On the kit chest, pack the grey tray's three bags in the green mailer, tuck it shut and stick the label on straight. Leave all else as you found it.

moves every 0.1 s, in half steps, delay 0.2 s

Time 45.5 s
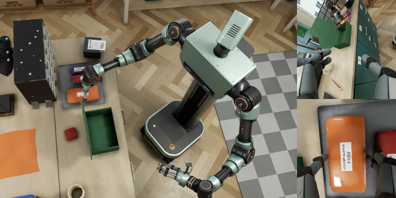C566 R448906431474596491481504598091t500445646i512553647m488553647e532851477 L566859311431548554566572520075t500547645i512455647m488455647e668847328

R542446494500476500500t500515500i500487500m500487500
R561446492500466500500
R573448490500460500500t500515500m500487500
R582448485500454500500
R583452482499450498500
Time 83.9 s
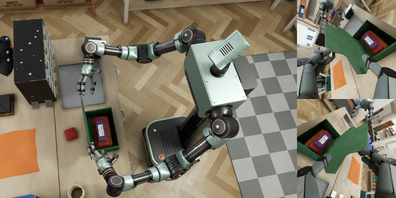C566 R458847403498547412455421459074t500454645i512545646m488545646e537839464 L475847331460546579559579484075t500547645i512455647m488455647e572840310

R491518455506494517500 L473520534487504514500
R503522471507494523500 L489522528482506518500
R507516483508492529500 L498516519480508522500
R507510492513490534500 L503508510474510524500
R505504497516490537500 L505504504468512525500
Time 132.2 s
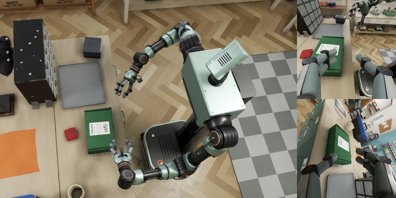C566 R508868415455536418446416492044t500469645i512530647m488530646e598837508 L507865343486548587599500516046t500532645i512469647m488469647e590858311

hold
hold
hold
hold
hold
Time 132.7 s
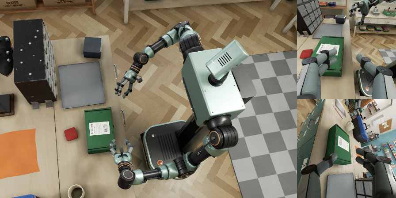C566 R508868415455536418446416492044t500469645i512530647m488530646e598837508 L507865343486548587599500516046t500532645i512469647m488469647e590858311

done
